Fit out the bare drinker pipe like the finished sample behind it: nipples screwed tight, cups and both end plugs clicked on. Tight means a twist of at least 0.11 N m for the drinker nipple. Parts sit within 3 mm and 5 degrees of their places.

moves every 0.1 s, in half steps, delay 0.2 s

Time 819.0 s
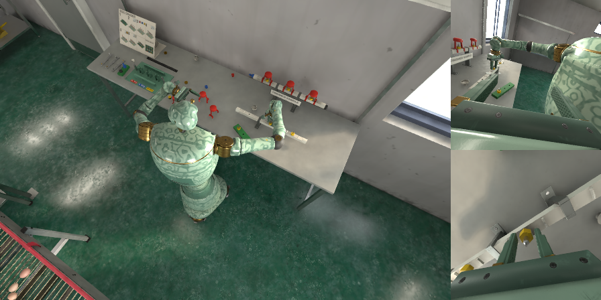C565 R573877484500600501430499571023e566815412 L438822492586507449449495414110e336847483

hold
R501500498500504500496
R501500498500526500500
R499500497500552500500
R499500497500580500500
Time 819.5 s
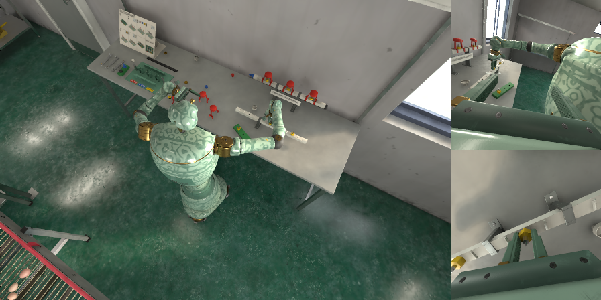C565 R573877484500600501429499570022e566815412 L438822492586507449449495414110e336847483

R499500497500600500500
R499500497500612500500
R499500497500614500500
R499500497500614500500
R498500499501612498500
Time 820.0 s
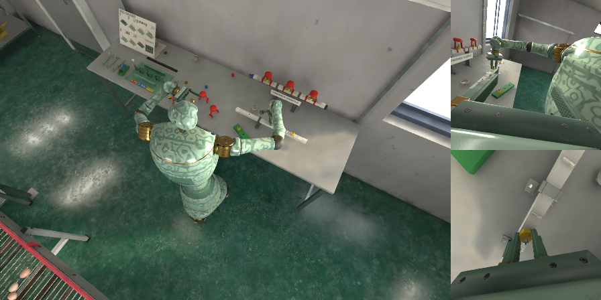C565 R573877484499600500514500599022e566816412 L438822493586507449449495414110e336847483

R498500499501612498500
R498500499500612500500
R498500499500612500500
R498500499501612498500
R498500499501612498500
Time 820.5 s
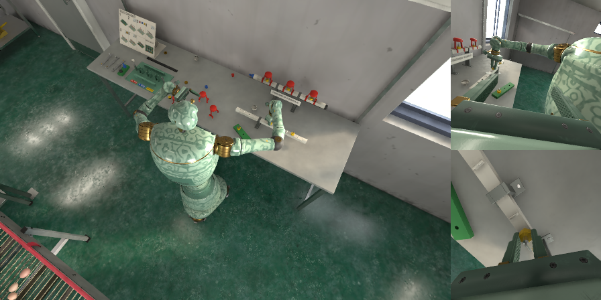C565 R573877484499600500588501548022e566818411 L438822492586507449449495414110e336847483

R498500499501612498500
R498500499501614498500
R498500499500612500500
R500500500500612500500
R500500500501612498500
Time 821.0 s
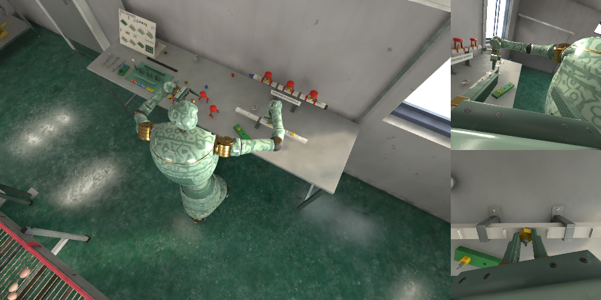C565 R573877484500600501586501450022e565820411 L438822492586507449449495414110e336847483

R500500500501612498500
R500500500500612500500
R500500500500612500500
R500500500501614498500
R500500500501612498500
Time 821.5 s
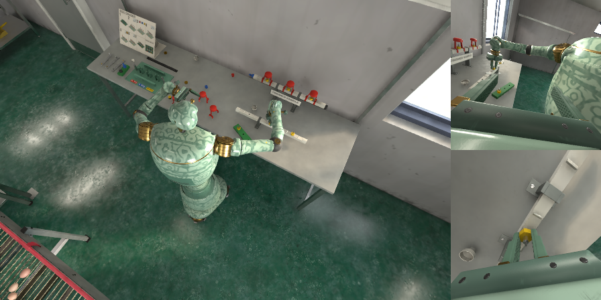C565 R573877484500600500492500400022e565823411 L438822492586507449449495414110e336847483

R500500500501610498500
R500500500503604499500
R500500500501590498500
R500500500501570498500
R498500499501552498500
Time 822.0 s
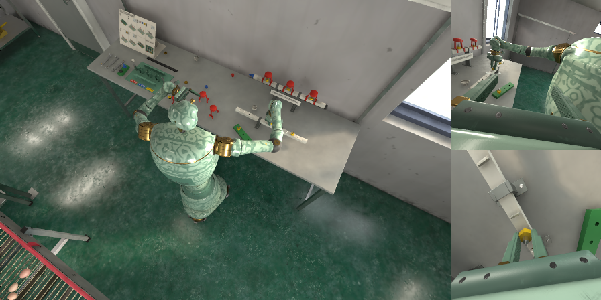C565 R573877484500600500418500443022e564826412 L438822492586507449449495414110e336847483

R498500499500528500500
R498500499500510500500
hold
hold
R498498499500498500513
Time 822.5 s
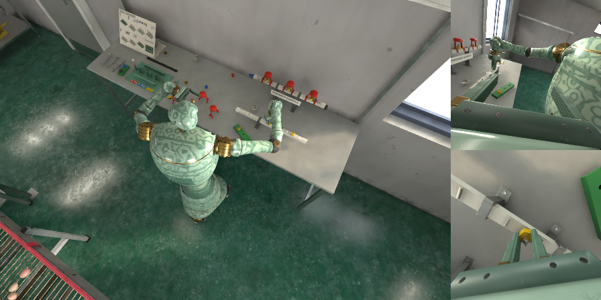C565 R573878484500600500404500472022e563827412 L438822492586507449449495414110e336847483

hold
R500498500501496498500
R501500498500476500500
R501500498500448500500
R500498500500418500500
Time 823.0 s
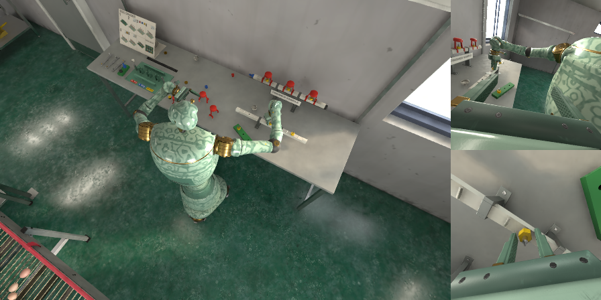C565 R572877484500600501405500468035e564827412 L438822492586507449449495414110e336847483

R500498500500398500500
R500500500500390500500
R500500500500388500500
R498498499500386500500
R499498497500386500500
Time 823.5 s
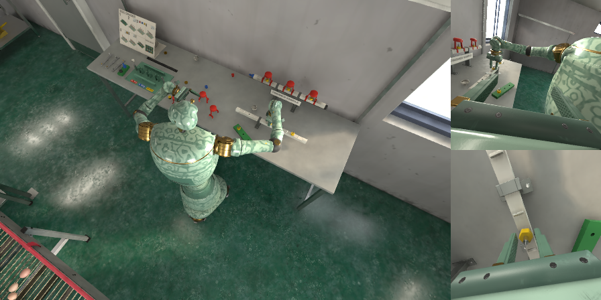C565 R573878484500600501460501409035e565824411 L438822492586507449449495414110e336847483

R501498498498386499500
R500498500498388499500
R500500500500388500500
R498500499499388502500
R499498497499386502500
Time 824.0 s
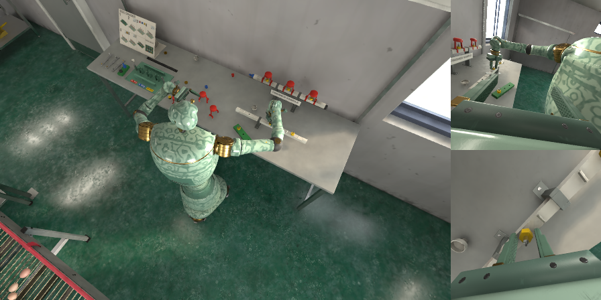C565 R573877484500600501558500419035e565820411 L438822492586507449449495414110e336847483

R501498498500386500500
R501500498500386500500
R500500500500386500500
R500498500500386500500
R500498500500386500500
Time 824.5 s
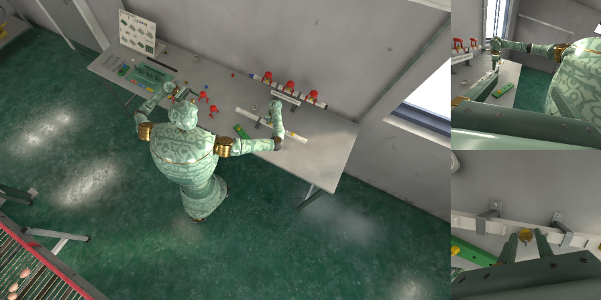C565 R573878484500600501600500509035e566818411 L438822492586507449449495414110e336847483

R499498497499386502500
R501500498497386501500
R500498500500388500500
R500500500500386500500
R500498500500386500500
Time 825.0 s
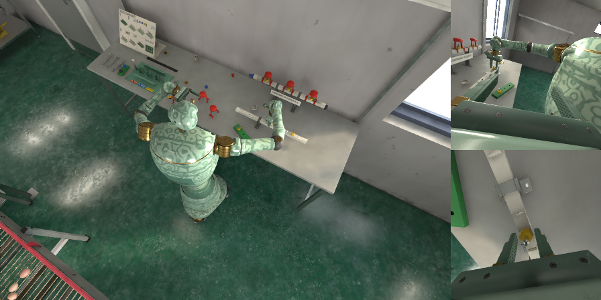C565 R573878484500600500543500590035e566816411 L438822492586507449449495414110e336847483

R501498498500390500500
R500498500500400500500
R498500499497414501500
R500500500497434501500
R500500500500454500484
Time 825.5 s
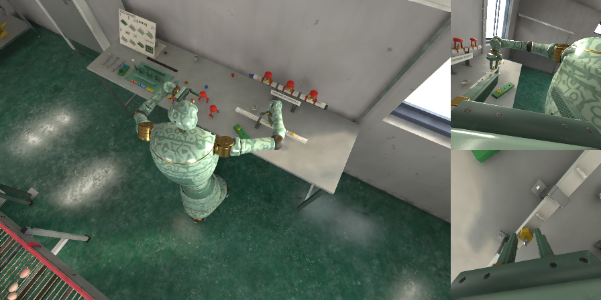C565 R573877484500600501450499586035e566815412 L438822492586507449449495414110e336847483

R500498500500476500500
R499498497500492500500
hold
R499498497500504500496
R499498497500526500500
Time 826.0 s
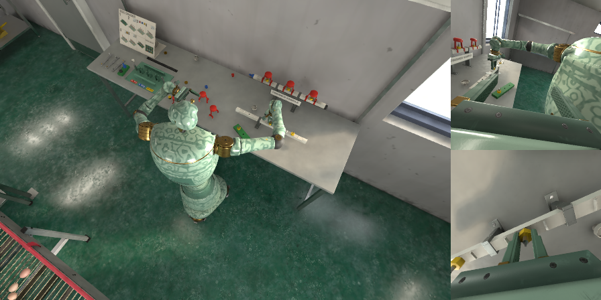C565 R573878484500600500427500568022e566814412 L438822493586507449449495414110e336847483

R499498497500552500500
R499498497500582500500
R499498497501602498500
R499498497501610498500
R499498497500612500500
